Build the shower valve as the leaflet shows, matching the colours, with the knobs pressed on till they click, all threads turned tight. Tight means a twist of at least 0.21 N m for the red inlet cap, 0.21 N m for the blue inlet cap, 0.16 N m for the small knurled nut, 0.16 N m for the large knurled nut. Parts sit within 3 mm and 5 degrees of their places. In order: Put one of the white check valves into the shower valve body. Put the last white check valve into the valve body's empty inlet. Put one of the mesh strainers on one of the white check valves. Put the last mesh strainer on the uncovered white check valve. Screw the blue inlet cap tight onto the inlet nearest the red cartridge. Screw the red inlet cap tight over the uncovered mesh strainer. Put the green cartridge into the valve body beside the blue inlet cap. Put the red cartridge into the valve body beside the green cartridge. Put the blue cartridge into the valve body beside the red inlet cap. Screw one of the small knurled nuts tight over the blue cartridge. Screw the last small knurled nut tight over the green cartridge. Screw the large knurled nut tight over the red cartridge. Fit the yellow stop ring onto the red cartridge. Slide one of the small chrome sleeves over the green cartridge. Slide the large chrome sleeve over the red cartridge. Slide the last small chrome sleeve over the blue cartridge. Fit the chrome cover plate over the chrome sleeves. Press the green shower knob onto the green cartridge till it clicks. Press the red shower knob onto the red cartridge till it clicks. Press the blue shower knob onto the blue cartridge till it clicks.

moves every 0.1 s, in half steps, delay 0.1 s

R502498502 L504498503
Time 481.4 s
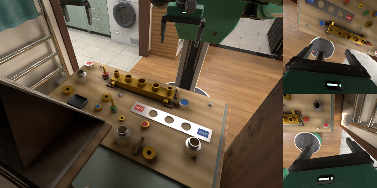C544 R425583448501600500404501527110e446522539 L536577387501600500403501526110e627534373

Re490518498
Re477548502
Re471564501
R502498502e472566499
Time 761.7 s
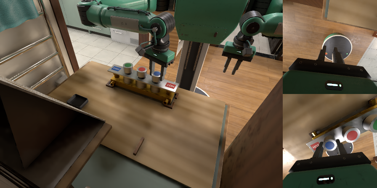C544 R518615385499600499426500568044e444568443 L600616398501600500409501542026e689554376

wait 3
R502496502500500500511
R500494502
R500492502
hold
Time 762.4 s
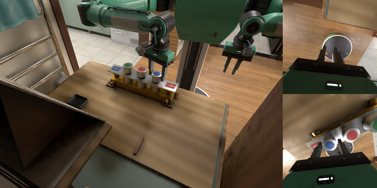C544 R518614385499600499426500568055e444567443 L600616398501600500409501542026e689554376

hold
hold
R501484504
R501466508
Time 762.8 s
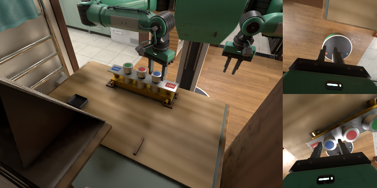C544 R518612385499600499426500568055e444567443 L600617398501600500409501542026e689554376

R502446521
R504432537500500500535
R505432552
R504442560
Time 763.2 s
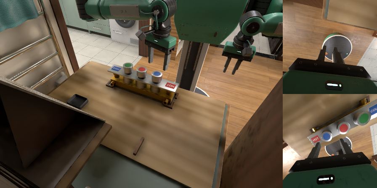C544 R519599392499600499426500568089e443561445 L600617398501600500409501542026e689554376

R503454553
R505464541
R503476529
R501486518502500502500
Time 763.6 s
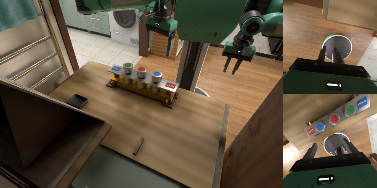C544 R519591402499600499426500568090e441557449 L600616398501600500409501542026e689554376

hold
hold
R502498502
hold
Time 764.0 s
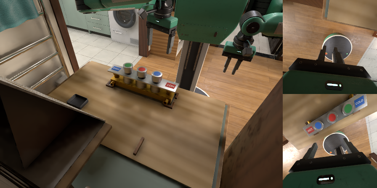C544 R519590402498600499426499568090e441557448 L600617398501600500409501542026e689554376

hold
hold
hold
hold
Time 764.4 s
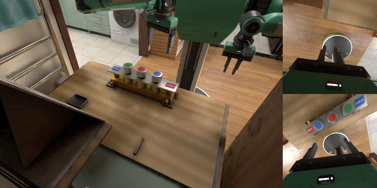C544 R519590403498600499426499568090e441557448 L600617398501600500409501542026e689554376

hold
hold
hold
hold
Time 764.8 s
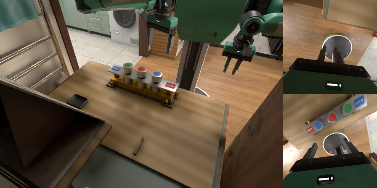C544 R519590403498600499426499568090e441557448 L600617398501600500409501542026e689554376

done
